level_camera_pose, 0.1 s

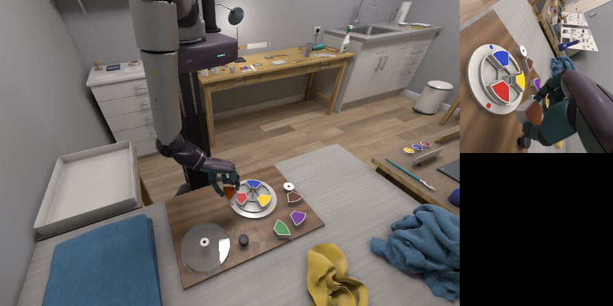R -18 513 429, 27 90 -35, 93 -14 35, 22, tips 15 21 124, 15 71 125, 6 45 63, -10 42 56, -22 42 51. Base. Camera 638, -2 64 77, 100 3 0
R495628357527590465593486535022t500500500i500500500m500500500r500500500l500500500 B500500500

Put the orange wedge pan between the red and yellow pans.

R501628358536590475574489567007t501516496i502483496m500500501
